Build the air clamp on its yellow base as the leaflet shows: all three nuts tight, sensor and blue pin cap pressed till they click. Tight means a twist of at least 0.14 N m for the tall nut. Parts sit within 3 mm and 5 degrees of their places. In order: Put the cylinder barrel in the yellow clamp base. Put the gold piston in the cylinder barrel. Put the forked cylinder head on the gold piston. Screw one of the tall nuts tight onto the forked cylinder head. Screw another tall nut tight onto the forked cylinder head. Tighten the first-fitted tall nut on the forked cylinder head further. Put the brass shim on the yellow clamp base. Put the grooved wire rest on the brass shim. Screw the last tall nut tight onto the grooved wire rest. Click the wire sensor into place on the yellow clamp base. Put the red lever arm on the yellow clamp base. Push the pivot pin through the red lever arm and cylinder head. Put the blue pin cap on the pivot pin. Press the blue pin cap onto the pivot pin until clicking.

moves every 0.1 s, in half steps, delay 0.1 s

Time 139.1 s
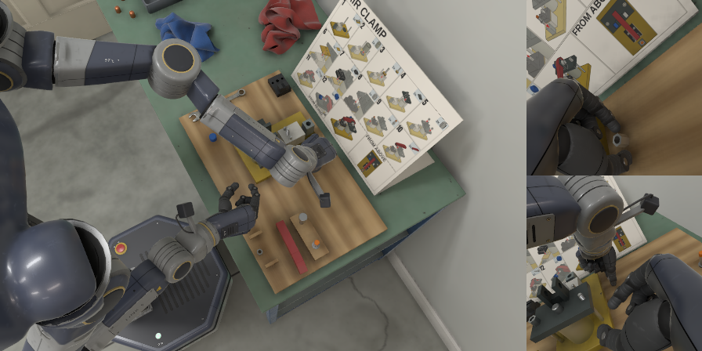C568 R483727331509547588599500490010t515529624i515564625m506543574r490540566l479539559e398700232 L527755357487598517420500441013t515473624i515434626m506456574r490460566l478461560e451675374

hold
Lt500495500i500506500
hold
Lt500495500i500507499
Lt500496500i501507500
Lt500496500i501506500
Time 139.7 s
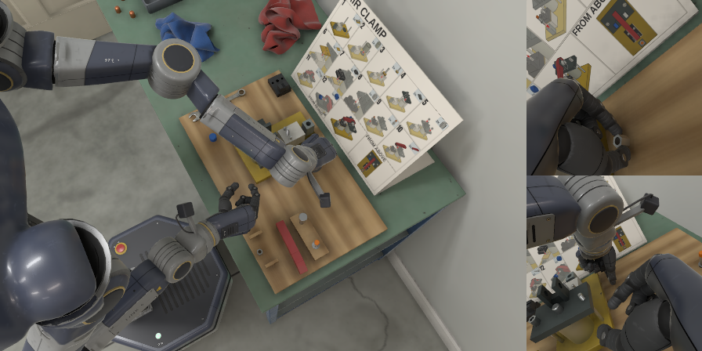C568 R483727331509547588599500490010t515529624i515564625m506543574r490540566l479539559e398700232 L527755357487598517420500441005t515468624i516441625m506456574r490460566l478461560e451675374

Lt500500499i500501500
Lt501494498i501506497m500500499r500500499l500500499
Lt501487495i502512494m500500497r500500497l501500497
Lt502483494i503516493
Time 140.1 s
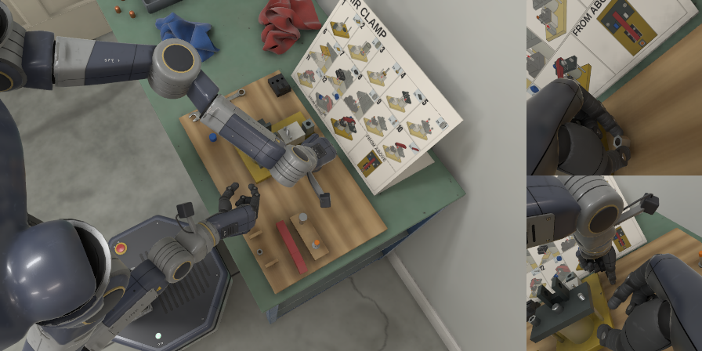C568 R483727331509547588599500490010t515529624i515564625m506543574r490540566l479539559e398700232 L527755357487598517420500441003t515467624i516443625m506456574r490460565l478461559e451675374

Lm500500497r500500497
Lt502484495m500500497r500500497l501499497
Lm500500497
Lm500500497r500500497
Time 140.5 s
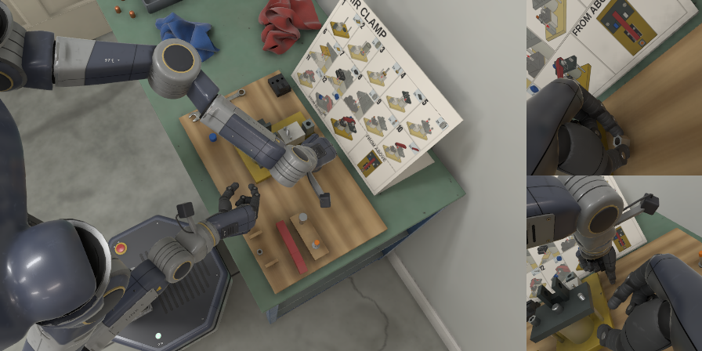C568 R483727331509547588599500490010t515529624i515564625m506543574r490540566l479539559e398700232 L527755357487598517420500441001t515466624i516443625m506456570r490460562l479460556e451675374

Lm500500497r500499497l500500498
hold
L496490499m500500497r500499497l500500498
L496472499
L492446501500498498500e507470527
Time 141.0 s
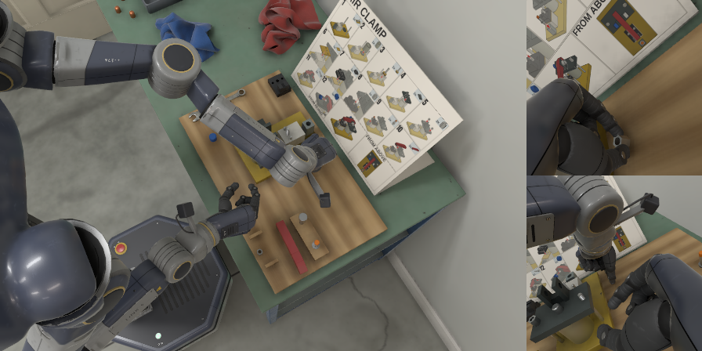C568 R483727331509547588599500490010t515529624i515564625m506543574r490540566l479539559e398700232 L527754357487598517420500441001t515466624i516443625m506456566r490459558l479460553e451674374

L484422500500496500500m500499497r500499499l500499499
L472410498500492500500
L458406497500488500500
L442416494502482502500r499499499l500499499e500464530
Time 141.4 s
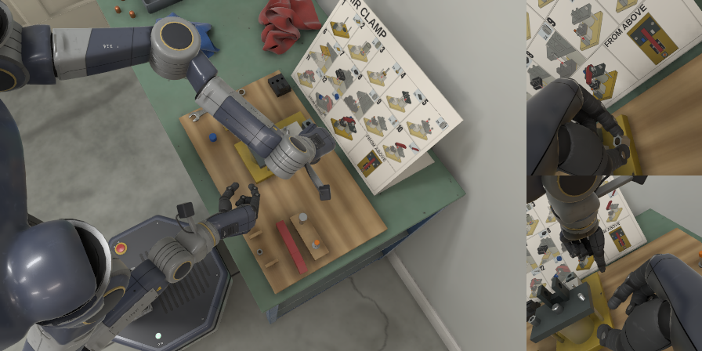C568 R483727331509547588600500490010t515529624i515564625m506543574r490540566l479539559e398700232 L524739356488598517422501438002t515466624i516443625m506455563r490458557l478459552e452667382

L426432492502476502500e499470524
L418456491502472502500e495488520
L416480491502472502500e494506511
L428502493502476502500e493518505
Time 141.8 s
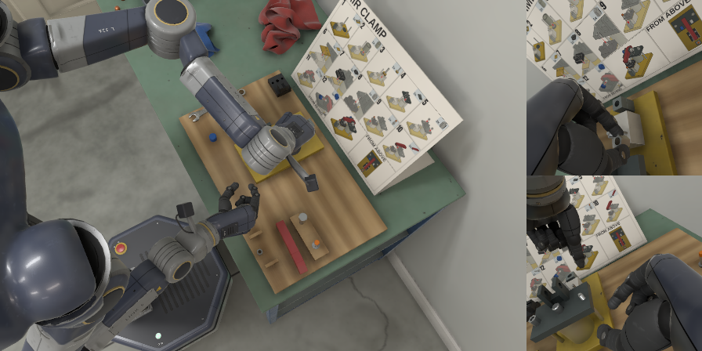C568 R483727331509547588600500490010t515529624i515564625m506543574r490540566l479539559e398700232 L509724355485598515433501426002t515466624i516443625m506455562r490457556l478458551e451662389

L450518494502484502500e494520499
L472520496e496514499
L488510498500498500500
hold
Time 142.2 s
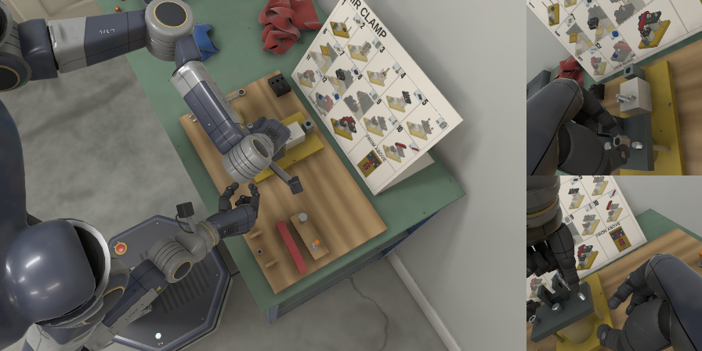C568 R483727331509547588600500490010t515529624i515564625m506543574r490540566l479539559e398700232 L498726354483597514442502418002t515466624i516443625m506455562r490457556l478458551e450665390

hold
L498510500502500502500
L498518498
L498516498502500500500
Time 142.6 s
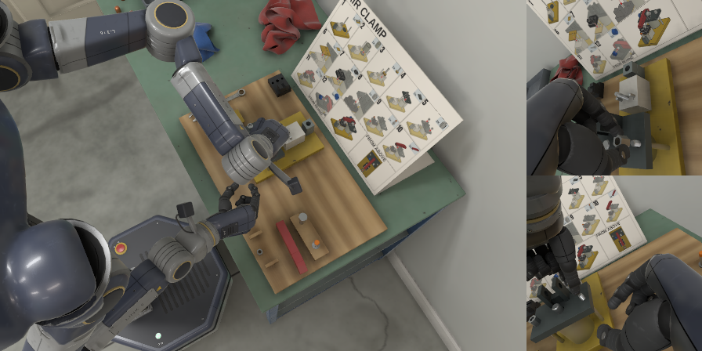C568 R483727331509547588599500490010t515529624i515564625m506543574r490540566l479539559e398700232 L498728354482597514443502418002t515466624i516443625m506455562r490457556l478458551e450666389

L500510500
L498508500
L496508499
L498506500
